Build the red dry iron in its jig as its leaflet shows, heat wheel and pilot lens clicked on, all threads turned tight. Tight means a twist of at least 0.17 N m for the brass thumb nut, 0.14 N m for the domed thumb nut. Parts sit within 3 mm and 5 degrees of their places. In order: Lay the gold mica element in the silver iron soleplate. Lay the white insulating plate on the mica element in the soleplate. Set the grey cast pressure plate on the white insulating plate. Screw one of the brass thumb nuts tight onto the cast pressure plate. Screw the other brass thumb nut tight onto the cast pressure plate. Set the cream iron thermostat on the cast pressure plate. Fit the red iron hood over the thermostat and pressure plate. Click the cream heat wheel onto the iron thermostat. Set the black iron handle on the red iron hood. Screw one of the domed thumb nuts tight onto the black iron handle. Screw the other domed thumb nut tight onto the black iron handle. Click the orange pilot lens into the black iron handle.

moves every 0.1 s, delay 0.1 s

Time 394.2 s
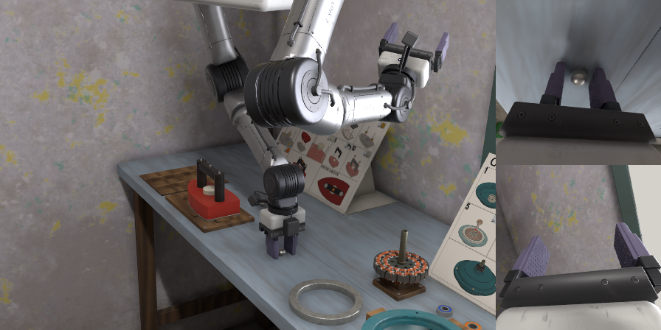C520 R587544567546438564586512450094e513554478 L521674575500600500588500548037e488582634

hold
hold
hold
hold
L499491501
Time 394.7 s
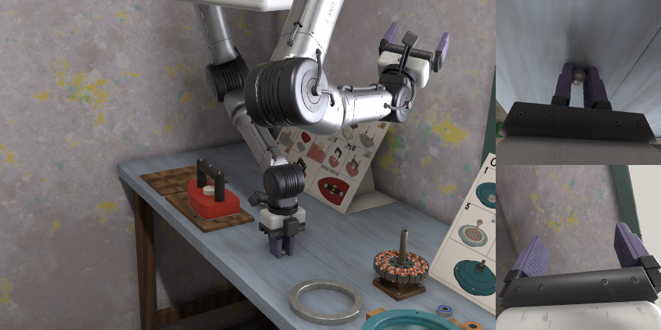C520 R587544567546438564586512450094e513554478 L520674575500600500588500548020e488582634

L497481504
L489472516e492497533
L481468528e486495546
L474468537e480493551
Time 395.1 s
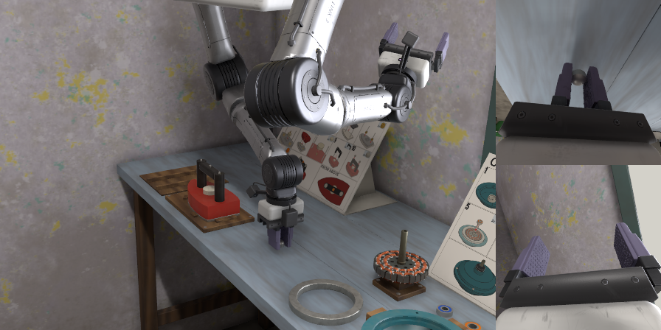C520 R587543567545438564586511450094e514554478 L518665578500600500588500548020e485581646

L471470539e476490551
L470471540500499500500e474487549
L471471541
L471470541
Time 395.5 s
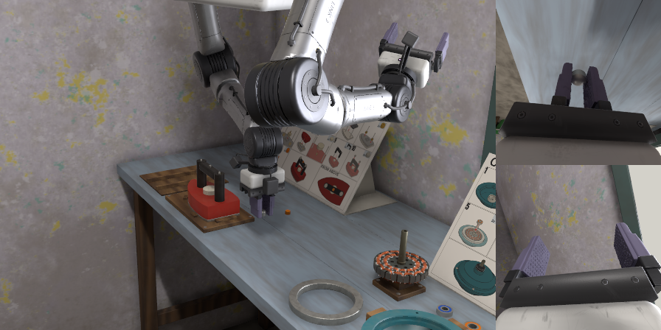C520 R587544567545438564586511450094e514554478 L508654592500600500588500548020e477578662

L471470541
L470472541
L470474542e470472540
L468477543e469468538
